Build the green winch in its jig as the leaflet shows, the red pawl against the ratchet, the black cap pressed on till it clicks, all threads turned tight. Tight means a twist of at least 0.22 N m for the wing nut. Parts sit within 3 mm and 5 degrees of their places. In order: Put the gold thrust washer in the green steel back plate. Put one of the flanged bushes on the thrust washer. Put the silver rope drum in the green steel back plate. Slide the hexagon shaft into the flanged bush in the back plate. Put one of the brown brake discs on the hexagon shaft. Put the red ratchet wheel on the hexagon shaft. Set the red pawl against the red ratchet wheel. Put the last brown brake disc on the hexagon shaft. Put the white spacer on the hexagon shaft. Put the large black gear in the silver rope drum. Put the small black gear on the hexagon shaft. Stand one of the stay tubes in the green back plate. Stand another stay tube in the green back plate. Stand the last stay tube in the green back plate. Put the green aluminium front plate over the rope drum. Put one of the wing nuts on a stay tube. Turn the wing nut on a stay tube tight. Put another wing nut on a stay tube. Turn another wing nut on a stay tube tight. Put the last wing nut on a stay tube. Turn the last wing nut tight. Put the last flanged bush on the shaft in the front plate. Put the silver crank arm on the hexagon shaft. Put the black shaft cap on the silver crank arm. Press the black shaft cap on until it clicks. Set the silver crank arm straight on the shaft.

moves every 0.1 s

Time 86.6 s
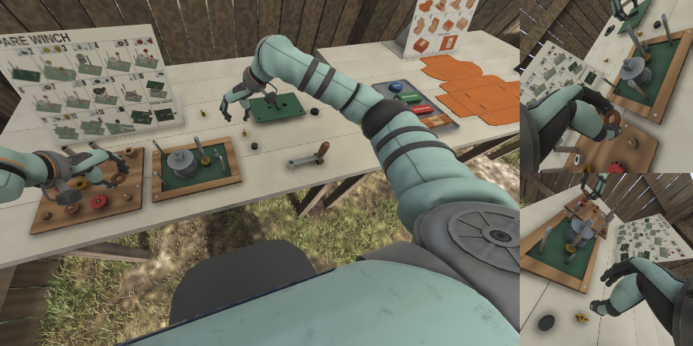C560 R487596354500600500400500506037t512514604i520564605m505564605e573566322 L419595302500600500487500401028t513482604i520442606m506441605e369541222

L537467522500498500500
L540472523500498500500
L542481525501498500500
L544489526501498500500
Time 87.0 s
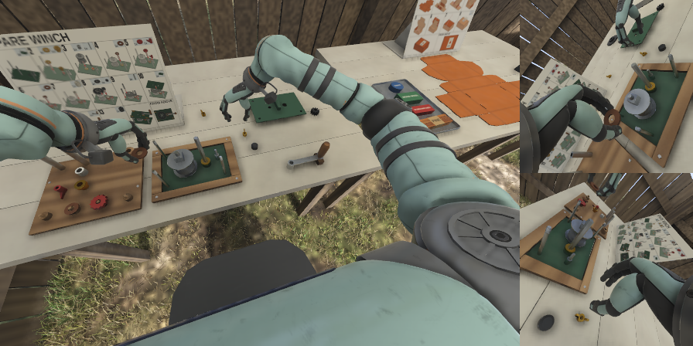C560 R487596354500600500400500506037t512514604i520564605m505564605e573566322 L436584313500600500490500401028t513482604i520442606m506441605e373544244

L546494527500498500500
L545497526500498500500
L540499523501498500500
L532499519
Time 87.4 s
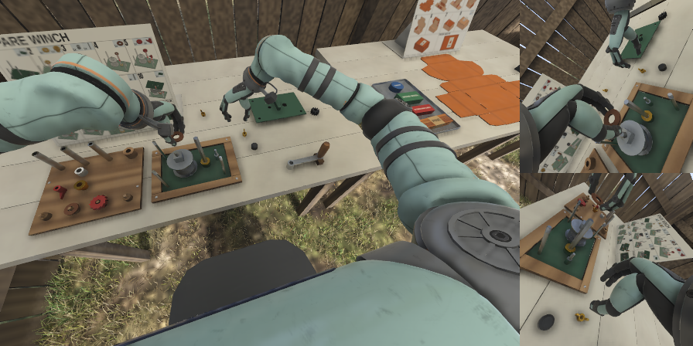C560 R487596354500600500400500506037t512514604i520564605m505564605e573566321 L454583324500600499493499400028t513482604i520442606m506441605e386545266

L522499512501499500500
L513500506
L505504502
L501508500
